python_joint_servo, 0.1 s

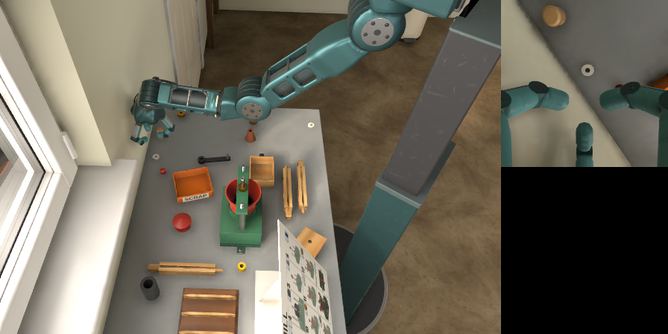R joints -29 38 56 -34 -67 -118, 595 225 103, 7 4 -100, -91 42 -4, 36, tips 0 -26 136, 22 13 136, -23 13 136. Torso joints 724. Base. Camera -158 759 1042, 36 -52 -78, -80 -60 3
arm.servo_j([-0.512, 0.657, 0.972, -0.599, -1.169, -2.062])
arm.gripper.move(0.036)
arm.move_thumb(0.000, -0.026, 0.136)
arm.move_index(0.022, 0.013, 0.136)
arm.move_middle(-0.023, 0.013, 0.136)
torso.move(0.724)
base.move(0.000, 0.000, 0.000)

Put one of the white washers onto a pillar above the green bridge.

arm.servo_j([-0.512, 0.656, 0.986, -0.596, -1.179, -2.070])
arm.move_index(0.023, 0.013, 0.136)
torso.move(0.700)
